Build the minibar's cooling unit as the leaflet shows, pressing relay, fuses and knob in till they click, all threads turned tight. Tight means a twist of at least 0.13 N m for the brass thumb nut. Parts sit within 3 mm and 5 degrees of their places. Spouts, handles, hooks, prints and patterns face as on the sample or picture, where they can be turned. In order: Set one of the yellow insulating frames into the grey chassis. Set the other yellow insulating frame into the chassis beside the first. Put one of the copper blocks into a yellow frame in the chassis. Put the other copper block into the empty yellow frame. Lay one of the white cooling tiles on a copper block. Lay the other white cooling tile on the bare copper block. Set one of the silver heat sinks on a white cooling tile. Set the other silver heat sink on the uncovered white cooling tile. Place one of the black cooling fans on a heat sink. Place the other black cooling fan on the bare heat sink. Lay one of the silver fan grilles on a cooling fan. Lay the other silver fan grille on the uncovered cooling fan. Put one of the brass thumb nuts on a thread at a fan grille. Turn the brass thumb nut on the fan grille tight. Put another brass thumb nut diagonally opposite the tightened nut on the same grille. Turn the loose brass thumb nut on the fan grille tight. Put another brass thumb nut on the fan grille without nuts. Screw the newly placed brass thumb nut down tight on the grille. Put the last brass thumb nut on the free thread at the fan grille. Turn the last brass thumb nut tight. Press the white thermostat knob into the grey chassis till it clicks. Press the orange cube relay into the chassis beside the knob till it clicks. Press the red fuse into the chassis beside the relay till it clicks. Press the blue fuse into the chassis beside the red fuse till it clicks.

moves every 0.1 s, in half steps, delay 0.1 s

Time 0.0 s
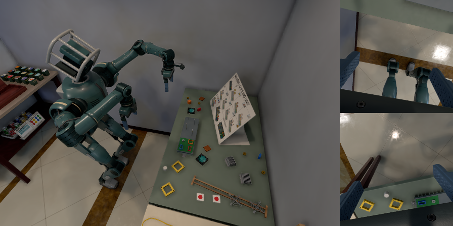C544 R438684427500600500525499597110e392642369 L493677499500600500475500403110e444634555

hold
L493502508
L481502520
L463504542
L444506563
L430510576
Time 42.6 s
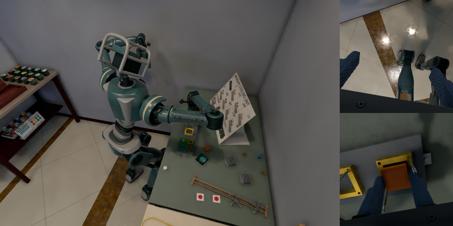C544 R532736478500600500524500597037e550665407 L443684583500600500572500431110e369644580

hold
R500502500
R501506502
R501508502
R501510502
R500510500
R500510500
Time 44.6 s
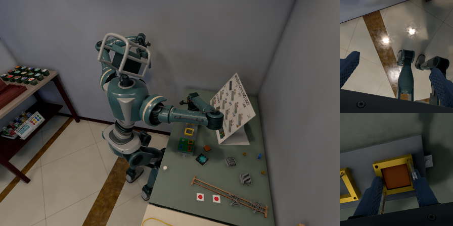C544 R532740478500600500524500597044e550666408 L442684583500600500572500431110e369644580

R500476500
R500452500
R500426500
R504412505
R513410509500502500500
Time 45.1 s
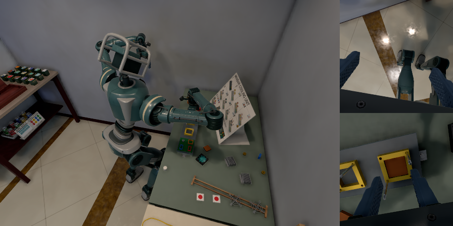C544 R532728478500600500524500597044e549664406 L443684583500600500572500431110e369644580

R519438511
R519482511
R512508507
hold
hold
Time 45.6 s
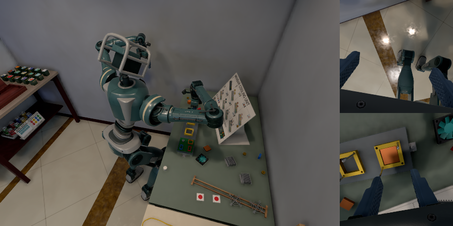C544 R536719481500600500525500597044e549661407 L443684583500600500572500431110e369644580

R500500500
B499498497
B496492490
B492485480
B489478471
B486472464
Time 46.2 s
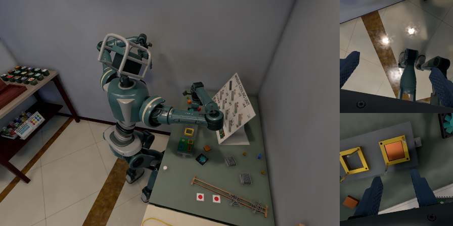C544 R537719474500600500528500596044e548661400 L447685579500600500570500429110e373644578

B484469459
B483467457
B483468458
B484470461
B486474466
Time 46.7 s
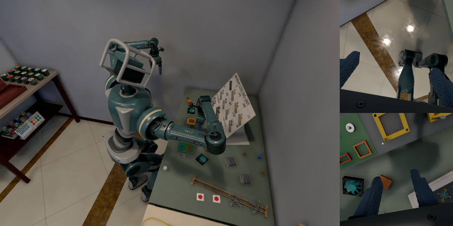C544 R543719440500600500541500591044e543661366 L469684557500600500559500419110e396644567

B489480473
B493487482
B497494491
hold
hold
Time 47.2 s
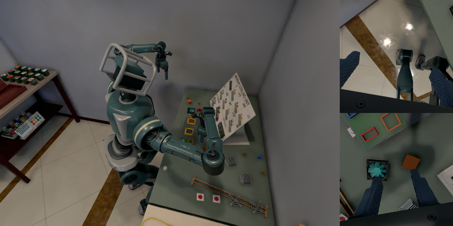C544 R543719420500600500549500587044e537661346 L480684543500600500552500414110e408644559

hold
hold
hold
R503504501500506500510
R508510503500512500500
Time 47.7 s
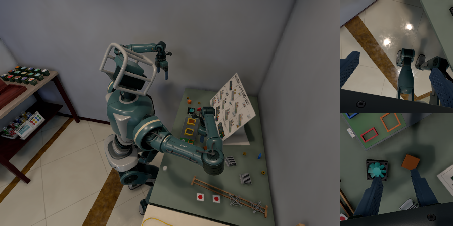C544 R544719421500600500550500587044e537661346 L480684543500600500552500414110e408644559

R513518505500522500500
R519524507500530500500
R521528507500536500500
R521530507500538500500
R521534507500538500500
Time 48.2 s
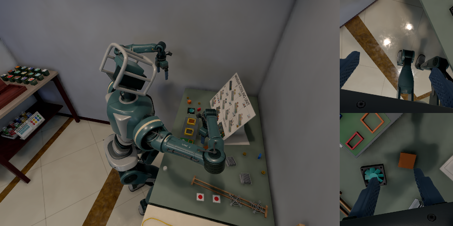C544 R548724422500600500570500572054e539662348 L480684543500600500552500414110e408644559

R521540507500536500500
R521548507499536498500
R519556507499534498500e511510513
R513552505502524499500e508508512
R505540502502512499500
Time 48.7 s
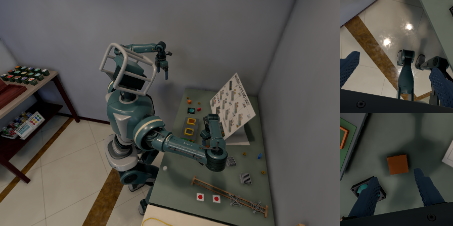C544 R553737424500600500589500546054e541665352 L480684543500600500552500414110e408644559

R501522502
R500508500
hold
hold
R500508500
R500520500
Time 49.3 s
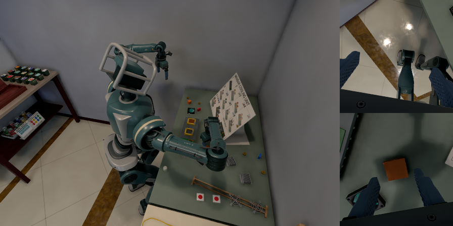C544 R554741424500600500590500543054e542666353 L480684543500600500552500414110e408644559

R500532500
R500536500
R500528500
R500518500
R500508500
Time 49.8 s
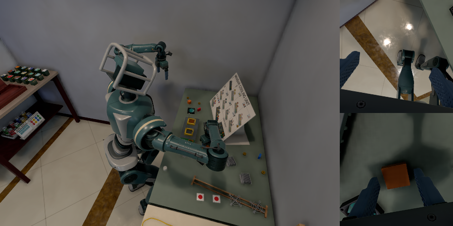C544 R554748424500600500590500543054e543669354 L480684543500600500552500414110e408644559

hold
hold
R500500500500500500460
R500500500500500500460
R500500500500500500460
R500500500500500500460
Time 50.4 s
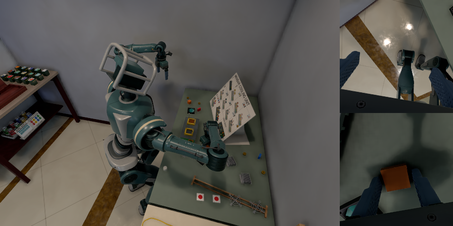C544 R554749424500600500590500543044e543669354 L480684543500600500552500414110e408644559

R500500500500500500490
R500500500500500500490
R500500500500500500490
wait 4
R500486500
R498468501
R495442507500504500500
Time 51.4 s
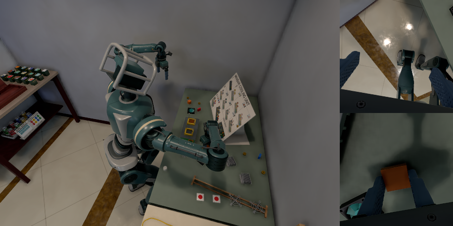C544 R554747424500600500590500543037e543669354 L480684543500600500552500414110e408644559

R489422514500510500500
R476418529500520500500e503468516
R464426540498528501500e509464529
R455440549498532501500e514466542
R452456552500534500500e515468549
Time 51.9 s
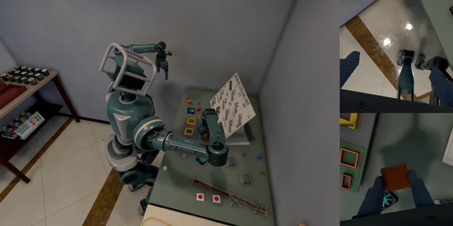C544 R547728431500600500596500528037e543662356 L480685543500600500552500414110e408644559

R452470552500534500500
R450476553500536500500
R450482553500536500500
R452486552502534499500
R455492550502534499500
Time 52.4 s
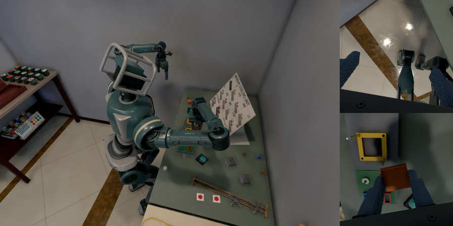C544 R534722445500600500600500496037e547655371 L480684543500600500552500414110e408644559

R458498547500532500500
R467508534501524502500
R480514518501514502500
R492512506
R497504504e499496507
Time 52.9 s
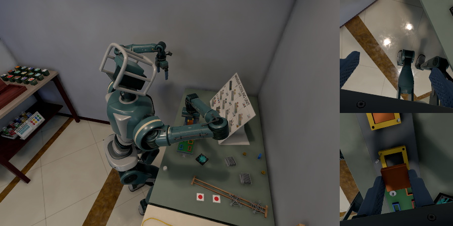C544 R526723454500600500597500475037e549654383 L480684543500600500552500414110e408644559

Re497490504
hold
hold
R499512498
R496526497
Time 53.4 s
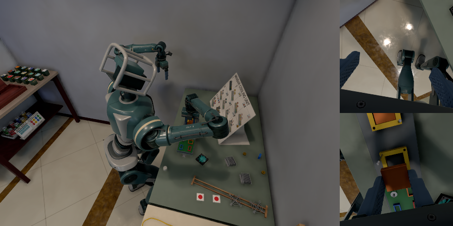C544 R526723454500600500597500476037e548653384 L480684543500600500552500414110e408644559

R496542497
R499552498
R500548500
R500536500
R500518500
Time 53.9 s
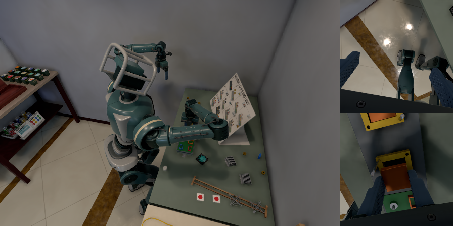C544 R525735454499600500597501475037e550658386 L480684543500600500552500414110e408644559

hold
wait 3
R500500500
R501504502
R501508502
R500510500
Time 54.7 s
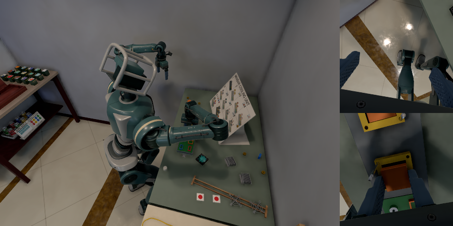C544 R525737454500600500597500475037e550660386 L480684543500600500552500414110e408644559

R500512500
R500512500
R500510500
R500508500
hold
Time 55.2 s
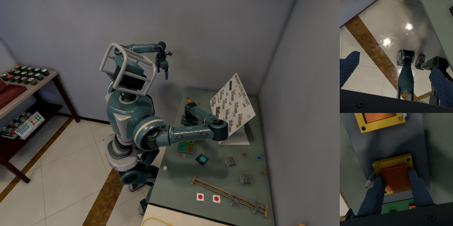C544 R525740454499600500597501475037e550661387 L480684543500600500552500414110e408644559

R500502500
hold
hold
R500500500
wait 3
R500500500500500500510
R500500500500500500507
hold
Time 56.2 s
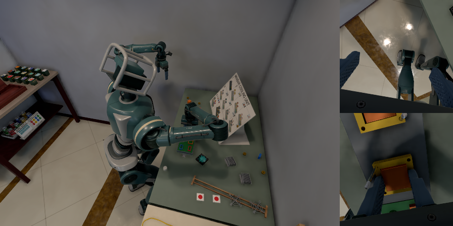C544 R526740454500600500597500475043e550661387 L480684543500600500552500414110e408644559

hold
R500496500
R500482500
R498460501
R499430503
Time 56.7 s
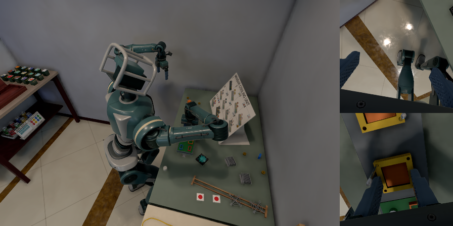C544 R526737454500600500597500475044e550661387 L480684543500600500552500414110e408644559

R505418491500500500510
R517432461
R527458432500498500500
R535486412
R538504404500496500500e471516390
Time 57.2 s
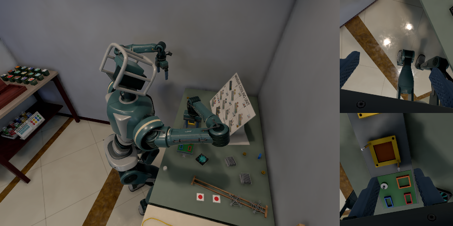C544 R529722444500600501597500476054e548654375 L480684543500600500552500414110e408644559

R537512402498496501500
R535512403498496501500
R535512401
R534510399500496500500
R531506398499496498500
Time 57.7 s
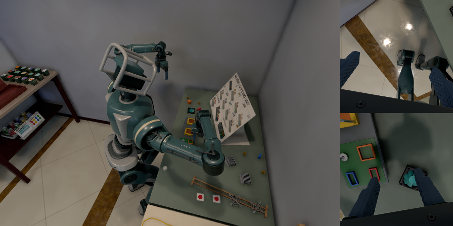C544 R539724418500600501598501479054e537662346 L480684543500600500552500414110e408644559

R528502398497496499500
R527498398498496501500
R526496397500496500500
R523494396
R519492397497496499500e423544460
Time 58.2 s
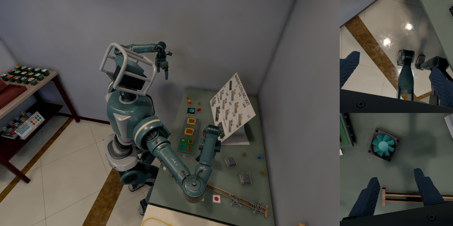C544 R546725390500600501599500483054e516673324 L480684543500600500552500414110e408644559

R519490397497496499500e431544471
R519492397500496500500
R517498396
R517508396498496501500
R517524401
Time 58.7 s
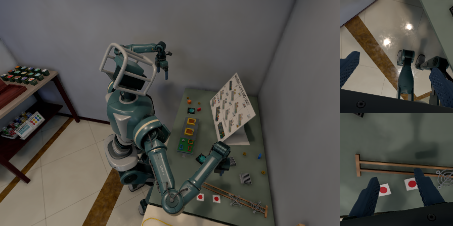C544 R551723363500600501599500486054e496684316 L480684543500600500552500414110e408644559

R516544413497496499500
R510566433
R505574455
R503560479
R503538492
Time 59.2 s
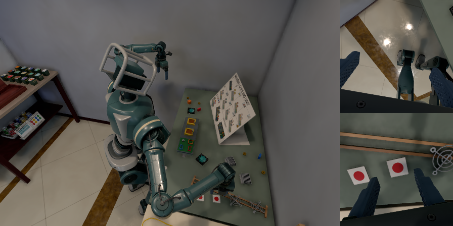C544 R554738345500600500599500488054e486686313 L480684543500600500552500414110e408644559

R502516499
hold
hold
R499510498
R498522496
R498536496
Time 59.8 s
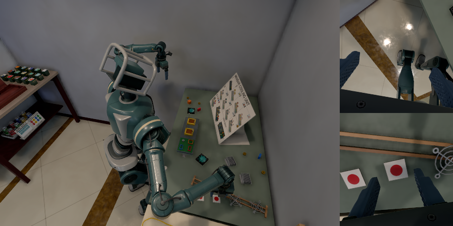C544 R554742344500600500599500488054e486685313 L480684543500600500552500414110e408644559

R499540498e500502500
R500534500e500504500
R500522500e500502500
R500510500e500502500
hold
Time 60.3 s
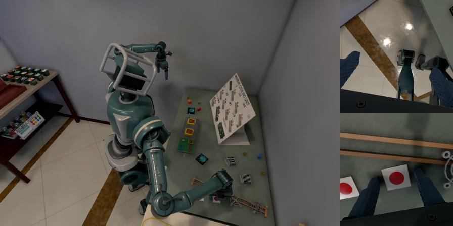C544 R554750344500600500599500488054e486686313 L480684543500600500552500414110e408644559

hold
R500500500500500500460
R500500500500500500460
R500500500500500500460
R500500500500500500460
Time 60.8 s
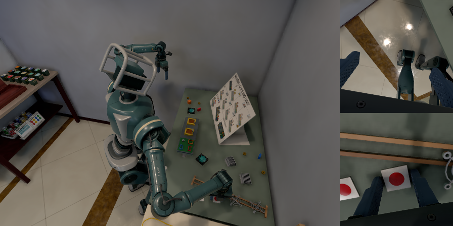C544 R554750344500600500599500488040e486686313 L480684543500600500552500414110e408644559

hold
hold
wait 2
R500484500
R499466503
R499440516500506500500
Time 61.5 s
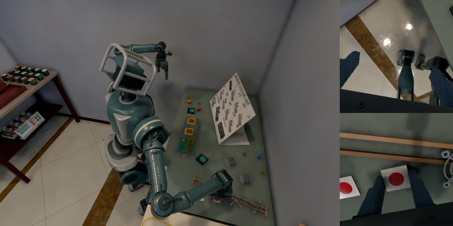C544 R554748344500600500599500488037e486686313 L480684543500600500552500414110e408644559

R497422535500512500500e510500502
R491424560500520500500e525500506
R487440579500528500500e537494507
R484458592501534502500e549488510
R485470598501538502500e556480511
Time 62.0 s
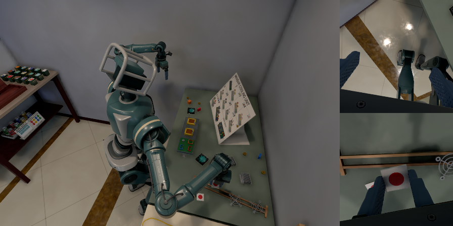C544 R551731358501600500596499471037e490685314 L480684543500600500552500414110e408644559

R483480604500538500500e566474517
R483486604500538500500e570472522
R482490602502538499500
R482492602502538499500
R482492602500538500500
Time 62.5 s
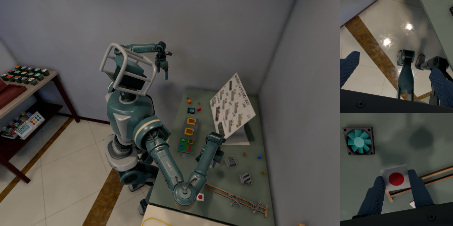C544 R547726385500600500580499441037e507678319 L480684543500600500552500414110e408644559

R485492603500538500500
R485492603502538499500
R483492604502540499500e579456577
R482492602503540501500e571454583
R484492601502538499500e565456593
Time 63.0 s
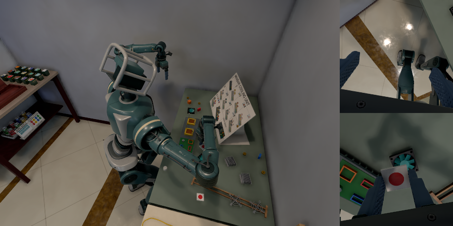C544 R542724412500600499555499417037e530667336 L480684543500600500552500414110e408644559

R484492601500538500500
R483492604500538500500
R483492604502538499500
R485492603502538499500
R484492601502538499500e523476607
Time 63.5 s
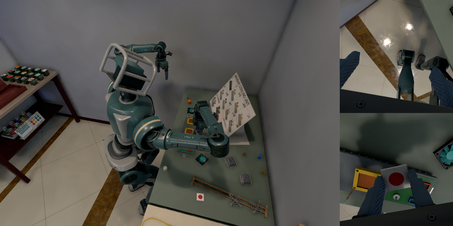C544 R538722439500600500524500403037e545657363 L480684543500600500552500414110e408644559

R484494601500538500500e514476607
R485494603502538499500
R485498603502536499500
R484504601502536499500
R483518595500534500500
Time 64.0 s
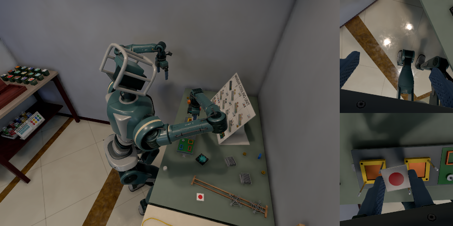C544 R534721467500600500490500401037e548653392 L480684543500600500552500414110e408644559

R488548563500524500500
R494574529502512499500
R501570506
R500550500
R500524500
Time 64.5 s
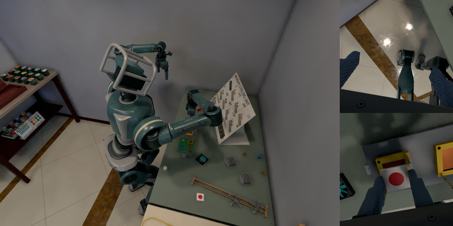C544 R532735478500600500475500403037e548659408 L480684543500600500552500414110e408644559

hold
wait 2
R502502499
R500504500
R500508500
R500510500
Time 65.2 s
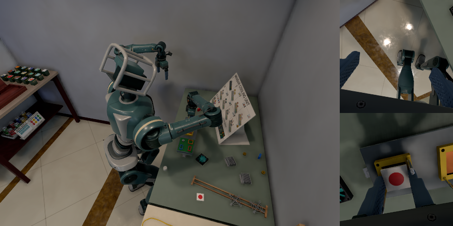C544 R532737478500600500475500403037e548661408 L480684543500600500552500414110e408644559

R500510500
R498510501500498500500
R498510501
R500510500
hold
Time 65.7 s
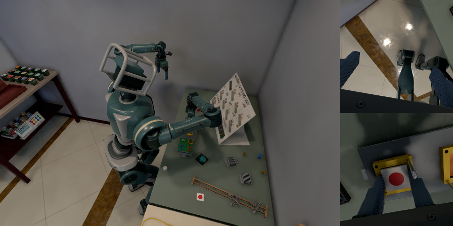C544 R531740478500600500476500403037e548662409 L480684543500600500552500414110e408644559

hold
R500500500
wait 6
R501502502
hold
R501504502
hold
R500506500
hold
hold
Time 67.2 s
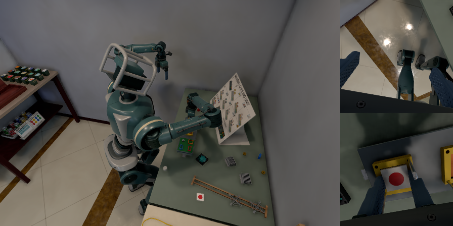C544 R532740479500600500476500403037e548663409 L480684543500600500552500414110e408644559

hold
R503504501
hold
hold
hold
R500506500
hold
hold
R500500500
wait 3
R500500500500500500510
R500500500500500500507
hold
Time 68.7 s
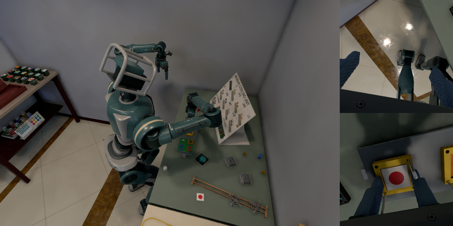C544 R531740479500600500476500403047e548663409 L480684543500600500552500414110e408644559

hold
R500496500
R500482500
R501458502
R501426502500502500500
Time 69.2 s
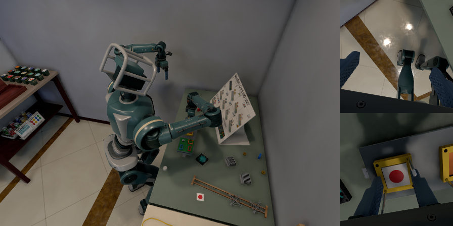C544 R531737479500600500476500403044e548662409 L480684543500600500552500414110e408644559

R502416486500500500510
R507432450
R511460417
R512486396498498501500
R511502390498496501500
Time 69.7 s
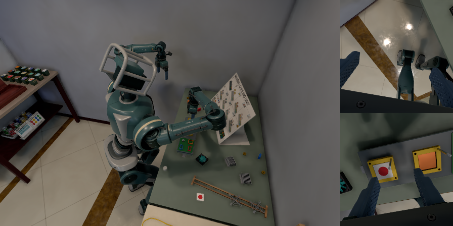C544 R533721467500600501476501403054e548654397 L480684543500600500552500414110e408644559

R513508389498496501500
R513510389
R513512389500496500500e476512385
R513512389
R511510390498496501500
